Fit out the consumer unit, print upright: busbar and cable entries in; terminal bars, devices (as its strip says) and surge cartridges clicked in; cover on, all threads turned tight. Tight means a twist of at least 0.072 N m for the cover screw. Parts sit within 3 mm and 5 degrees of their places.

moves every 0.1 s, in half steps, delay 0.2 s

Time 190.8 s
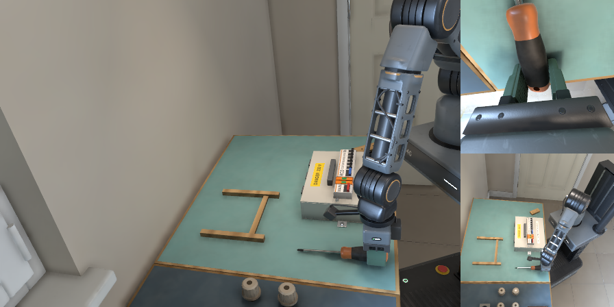C529 R557675417501600500531500595033e585548440

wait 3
R501466508500496498500
R502430518497490494500
R505410544496476484500
R509406571495460472500
R509408590496452464500
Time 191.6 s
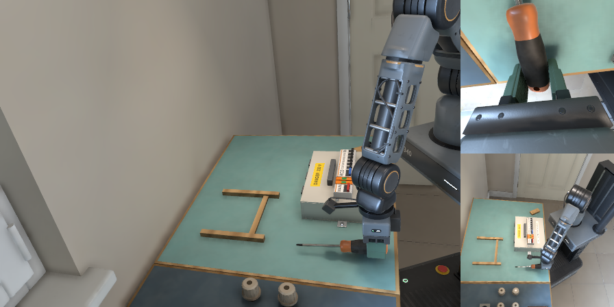C529 R557668419503600499528500596032e587543444

R510414600499448460500
R511422603505446459500
R509426608509448459500
R510426616513448458500
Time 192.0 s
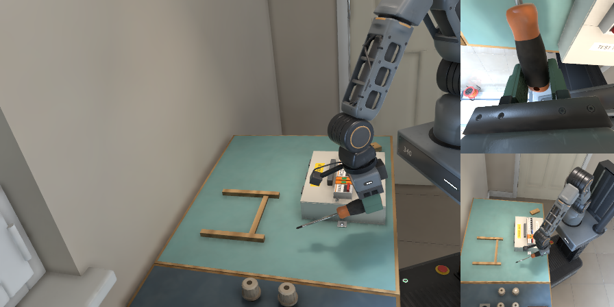C529 R559649437526597501495501600032e592533459

R509430620515450460500
R509434622521450461500
R507436624525450461500
R505438626530450462500
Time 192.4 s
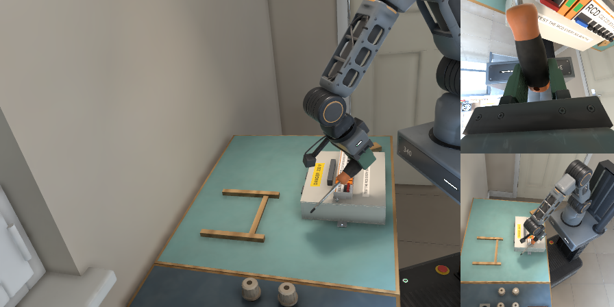C529 R562633461549584522459501591032e594531467

R502440629532452464500
R502444631536450467500
R500450631541448471500
R498456633543446475500
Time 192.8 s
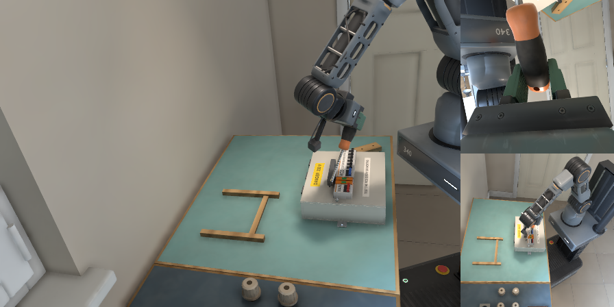C529 R563620487556562555430500571032e594530471

R494464634545444476500
R494482634548440480500
R493506622547440486500
R493550590535454492500
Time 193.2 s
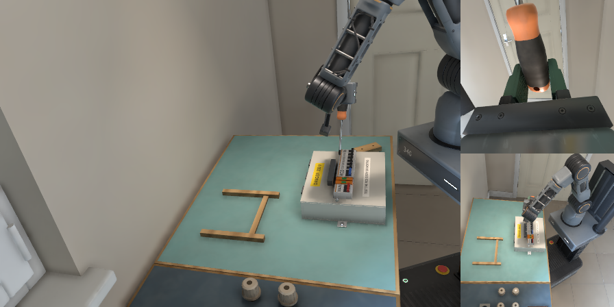C529 R563611515538530587408500540032e596529476

R492588553522470497500
R495596525510484499500
R497578506502492500500
R500546500
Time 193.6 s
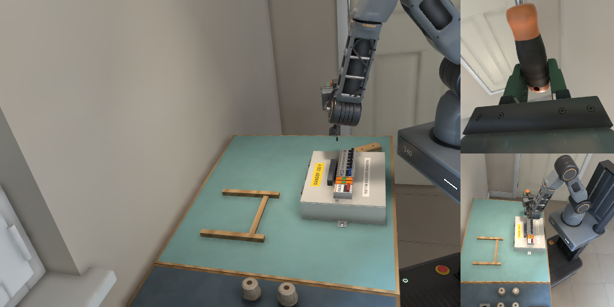C529 R563620535509504600400500509032e583537483

hold
hold
hold
R500508500500500500508
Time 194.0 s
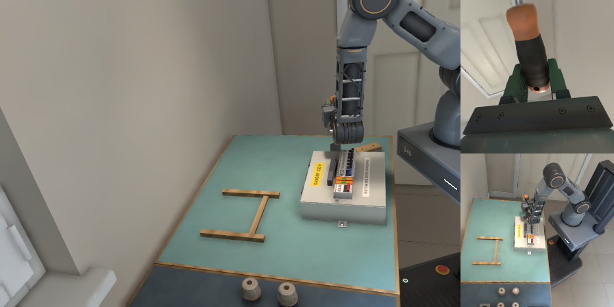C529 R562630536506503600400500506032e574546484

R500514500
R500516502
R500512500498500500500
R500512498486500502500
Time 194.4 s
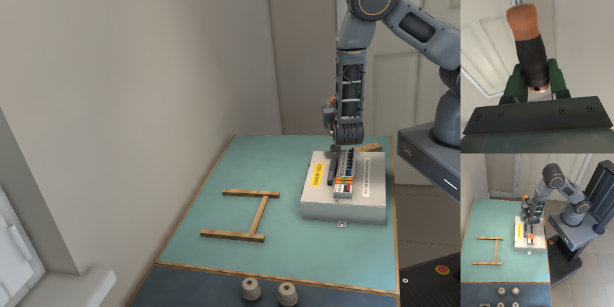C529 R562632536506503600400500506032e572547484

R500516496472500501500
R501518494454500502508
R499520492440500501500
R499516490434500502500
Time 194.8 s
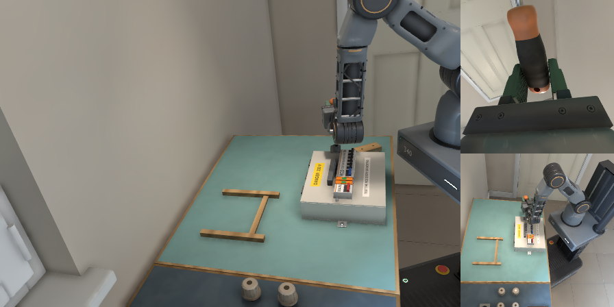C529 R562633535505510599400500506034e575544484

R501514488434500502500
R501514488434502502508
R500512486436502504500
R500510486436500504500
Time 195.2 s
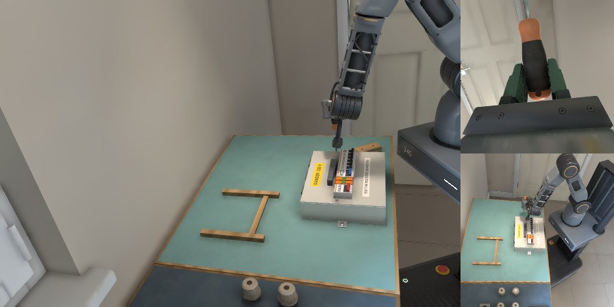C529 R562636533505552585400500506032e591532485

R500510486436500502500
R498510486440500501500
R498510486442498503500
R499510490450498502500
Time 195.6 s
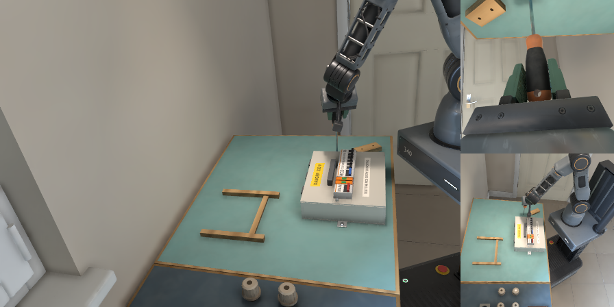C529 R562638530504585553400500507032e605525488

R499510492460500503500
R499508494476500501500
R500508496490500501500
hold
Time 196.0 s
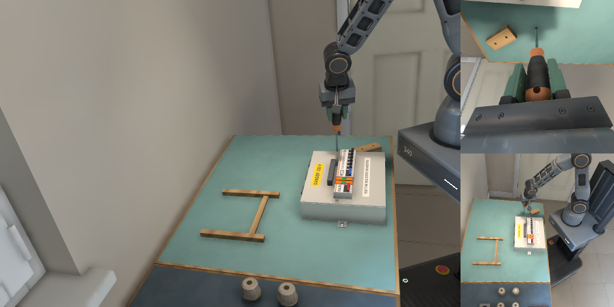C529 R562638528502598521400500506032e608525491

hold
R501476496498496500490
R503446490496484499500
R507434471494450499500
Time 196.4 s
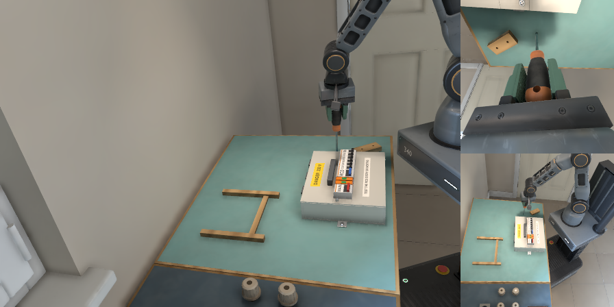C529 R562638528501599517400500506032e609525492

R508440451490416497500
R509446442487398496500
R509450444487400496500
R509468457491422495500
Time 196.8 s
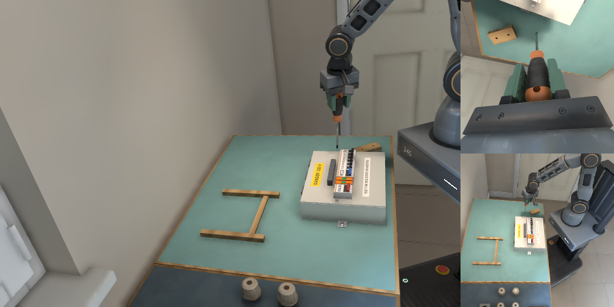C529 R563627522496599512404500473032e620521485

R507486471495446495500
R504496485498472496500
hold
hold
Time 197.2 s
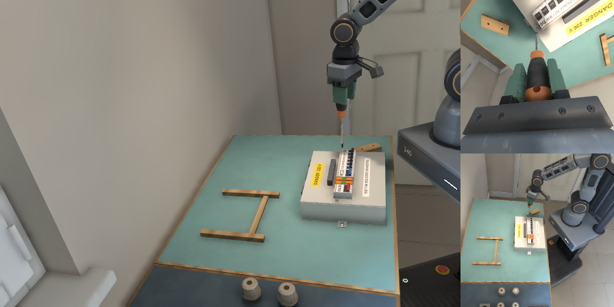C529 R564619513496600503434500425031e628520480

hold
R500508500
R500514500
R500516500
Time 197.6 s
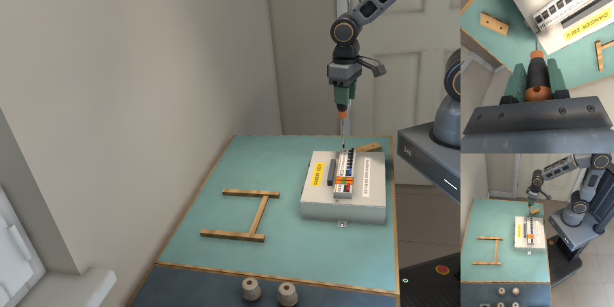C529 R564619513496600502437499422031e628520480

R500514500500508500500
R498512498500546500500
R496510497500588500500
R494510497500610500500
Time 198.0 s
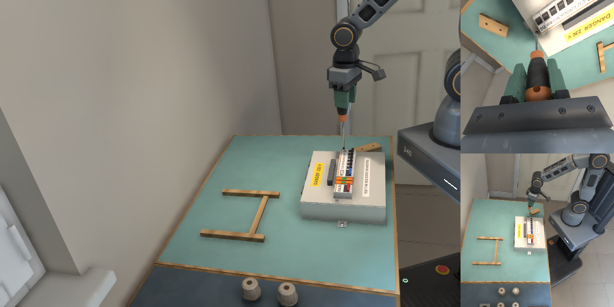C529 R565622512496600502436499424031e626521481

R492510497500616500500
R492510499500616500500
R492510501500616500500
R492510503500614500500
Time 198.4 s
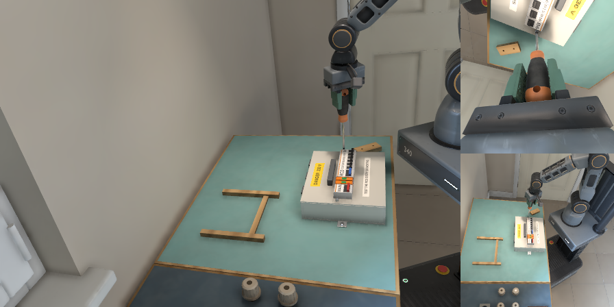C529 R563622512499600505401499486031e625521482

R492510503500616500500
R495510505500616502500
R497510506500616502500
R497510506498616502500
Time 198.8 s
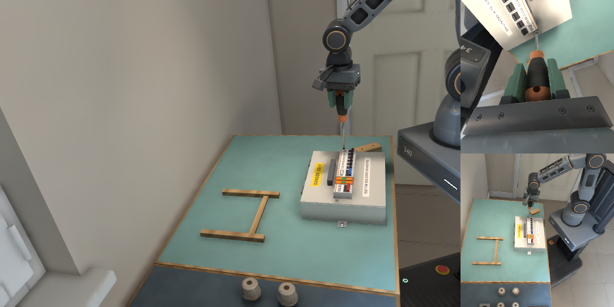C529 R562622512503600505424499564031e622521483

R497510508500616500500
R499510506500614500500
R501510508500614502500
R503510508500616502500
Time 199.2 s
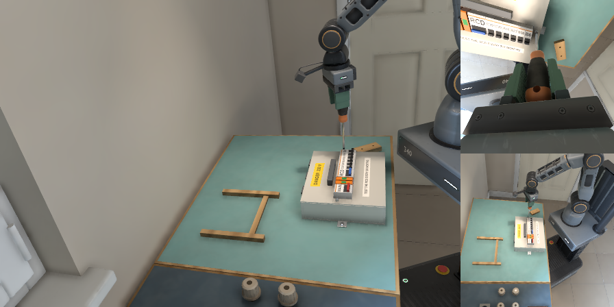C529 R561622514505600502497499600031e619521484

R505510505500618502500
R504510503500616502500
R506510503500616502500
R506510503500616502500
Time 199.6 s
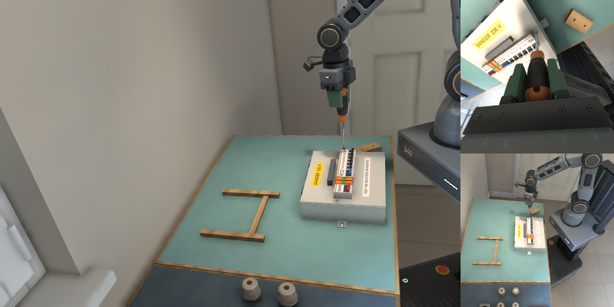C529 R562622515505600498573498569031e619522485

R506510501500614502500
R506510499500616502500
R506510497500616502500
R505510495502616500500
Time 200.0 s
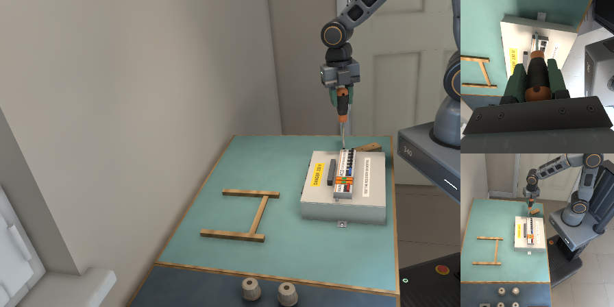C529 R563622516501600495600498492031e621521485

R505510493502616500500
R503510494502616502500
R503510492500616502500
R499510492500614500500
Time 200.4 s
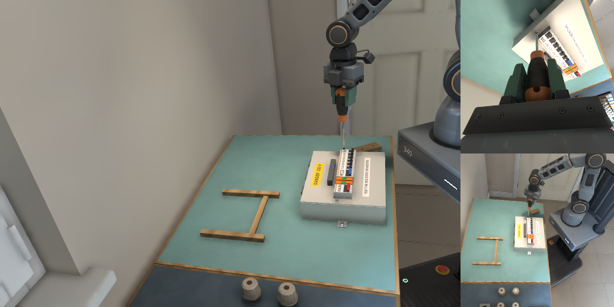C529 R565622515498600496560498420031e623521483

R499510492500608500500
R499510494500570500500
R500510498
hold
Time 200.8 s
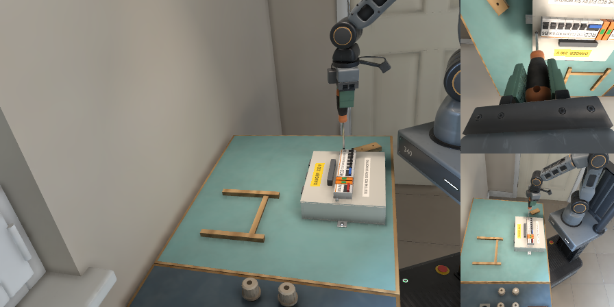C529 R565622513496600500482499402031e626521481

hold
R500500500
R500494500500494500500
R498492502500454500500
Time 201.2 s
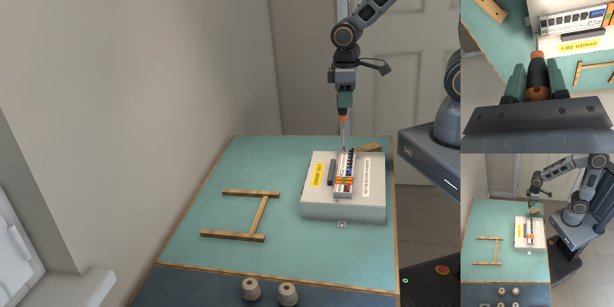C529 R565622513496600500471499404031e626521481

R499494506500412500500
R499498508498390500500
R499500508498388500500
R497500506500386502500
